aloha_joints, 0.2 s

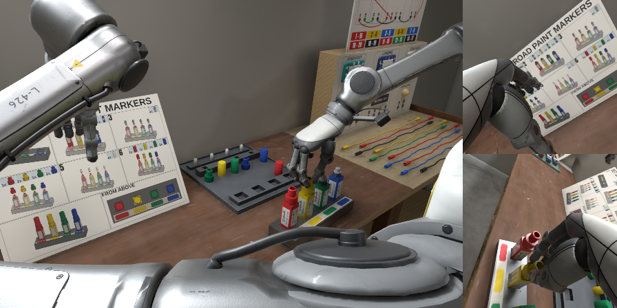R joints 103 84 -121 121 -53 26 133, 468 -202 134, 0 0 -100, 32 95 0, 10, tips 16 38 134, 26 63 135, 6 64 135, -11 47 60. L joints 64 61 -39 123 61 -98 65, 634 227 275, 0 0 -100, -100 0 0, 104, tips 9 10 133, 25 -112 135, 7 -113 135, -11 -113 131. Torso joints 690. Base. Camera 41 371 530, 70 -56 -44, -61 -79 3
[1.122, 1.058, -0.674, 2.150, 1.069, -1.705, 1.141, 1.00, 0.009, 0.010, 0.133, 0.025, -0.112, 0.135, 0.007, -0.113, 0.135, -0.011, -0.113, 0.131, 1.799, 1.460, -2.119, 2.114, -0.919, 0.449, 2.322, 0.09, 0.016, 0.038, 0.134, 0.026, 0.063, 0.135, 0.006, 0.064, 0.135, -0.011, 0.047, 0.060, 0.690, 0.000, 0.000, 0.000]

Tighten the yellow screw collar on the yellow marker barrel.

[1.122, 1.058, -0.674, 2.150, 1.068, -1.705, 1.141, 1.00, 0.009, 0.010, 0.133, 0.025, -0.112, 0.135, 0.007, -0.113, 0.135, -0.011, -0.113, 0.131, 1.796, 1.464, -2.116, 2.119, -0.920, 0.442, 2.320, 0.10, 0.017, 0.037, 0.134, 0.026, 0.064, 0.135, 0.006, 0.065, 0.135, -0.011, 0.047, 0.060, 0.690, 0.000, 0.000, 0.000]
